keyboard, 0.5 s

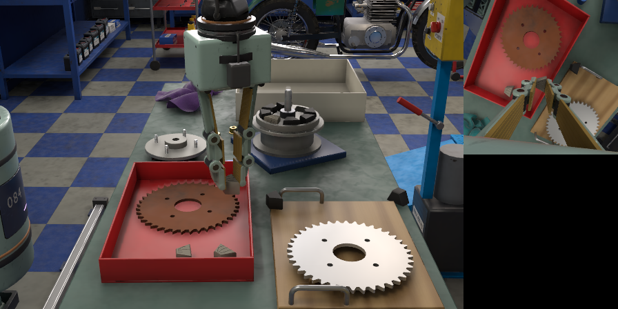R -9 438 908, 0 100 2, 94 -1 34, 22. Camera 561, 0 41 91, 100 1 0

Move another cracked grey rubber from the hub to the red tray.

> a9 f70 s21 e1 x8
